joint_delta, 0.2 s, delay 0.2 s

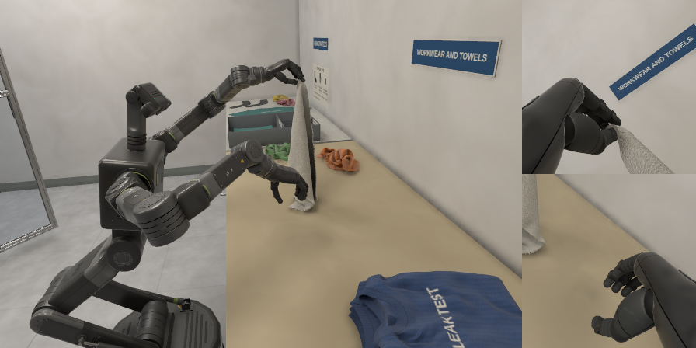R joints 126 64 -98 112 80 -60 46, 549 -234 980, 13 16 -98, 97 17 15, 44, tips 15 18 125, 21 76 125, 4 77 125, -12 77 121, -28 79 109. L joints 130 28 -79 86 34 -68 64, 669 98 1287, 82 0 -57, -57 1 -82, 0, tips 14 -38 124, 22 -52 126, 4 -48 125, -12 -47 122, -27 -49 109. Torso joints 164. Base. Camera 371 -1199 1458, 9 92 -37, 99 -12 -6

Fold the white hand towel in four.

R501470500493488484519499t500500500i500500500m500500500r500500500l500500500 L475539482509506536499500t506465482i496523489m501509495r500499500l500500500 T499 B500500500
